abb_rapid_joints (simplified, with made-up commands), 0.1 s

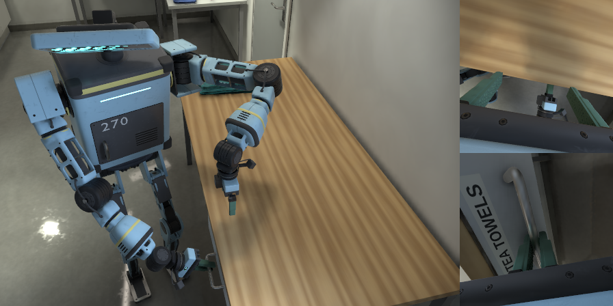R joints 49 -6 -49 28 107 -35 -13, 500 91 678, 26 82 -50, -16 -48 -86, 12. L joints 112 40 -116 107 -91 68 -43, 445 200 926, 0 1 -100, 95 -32 0, 108. Torso joints 487. Base. Camera 1228 -266 1893, -66 40 -64, 51 86 0
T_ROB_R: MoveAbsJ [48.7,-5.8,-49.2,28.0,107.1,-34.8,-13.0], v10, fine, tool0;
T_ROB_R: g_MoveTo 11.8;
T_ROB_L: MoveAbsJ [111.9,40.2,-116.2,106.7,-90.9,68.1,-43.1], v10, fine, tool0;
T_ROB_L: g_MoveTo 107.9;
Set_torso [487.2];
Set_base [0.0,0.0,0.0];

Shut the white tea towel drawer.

T_ROB_R: MoveAbsJ [48.8,-5.9,-48.9,27.8,106.9,-34.9,-13.2], v100, fine, tool0;
T_ROB_R: g_MoveTo 0.0;
T_ROB_L: MoveAbsJ [111.9,40.3,-116.2,106.4,-90.8,68.0,-43.4], v20, fine, tool0;
Set_base [-0.1,-0.1,0.0];
